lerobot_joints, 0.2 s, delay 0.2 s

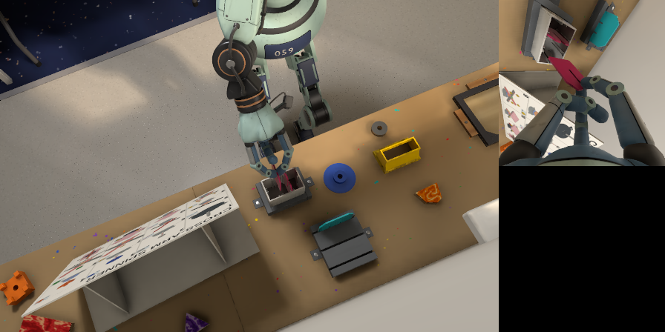R joints 31 11 123 -92 -26 68, 475 -188 173, 65 4 -76, 76 4 65, 12, tips 0 28 101, 8 2 145, -6 2 145. Torso joints 232. Base. Camera 763 -260 955, -37 3 -93, 31 95 -10
{"j1.pos": 31.4, "j2.pos": 11.0, "j3.pos": 123.4, "j4.pos": -91.9, "j5.pos": -26.0, "j6.pos": 68.0, "grip.pos": 9, "thumb_x.pos": 0.0, "thumb_y.pos": 28.1, "thumb_z.pos": 100.6, "index_x.pos": 7.6, "index_y.pos": 2.4, "index_z.pos": 144.9, "middle_x.pos": -6.0, "middle_y.pos": 2.2, "middle_z.pos": 144.8, "t1.pos": 232.1, "forward.pos": 0.0, "left.pos": 0.0, "turn_left.pos": 0.0}

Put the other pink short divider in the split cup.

{"j1.pos": 32.2, "j2.pos": 13.7, "j3.pos": 124.1, "j4.pos": -83.9, "j5.pos": -28.3, "j6.pos": 57.6, "grip.pos": 8, "thumb_x.pos": 0.0, "thumb_y.pos": 28.0, "thumb_z.pos": 100.7, "index_x.pos": -5.2, "index_y.pos": 1.0, "index_z.pos": 138.7, "middle_x.pos": 7.4, "middle_y.pos": 0.3, "middle_z.pos": 137.5, "t1.pos": 232.1, "forward.pos": -0.1, "left.pos": -0.1, "turn_left.pos": 0.0}
